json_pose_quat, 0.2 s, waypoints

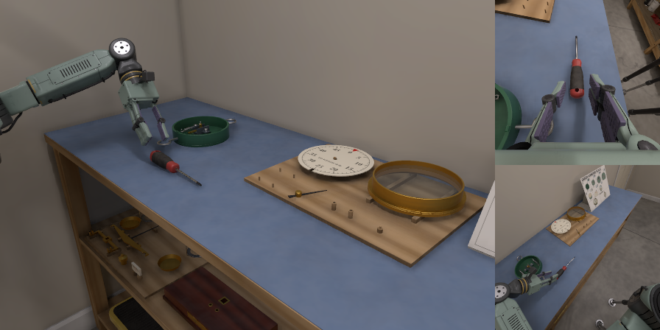R 637 154 72, -9 -71 -70, -98 -4 17, 41. Base. Camera 201 -767 444, 56 71 -42, 77 -63 -3
{"arm": {"position": [0.637, 0.154, 0.072], "rotation": [0.320, 0.688, -0.614, 0.219], "gripper": 0.041}, "base": [0.000, 0.000, 0.000]}

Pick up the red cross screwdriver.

{}
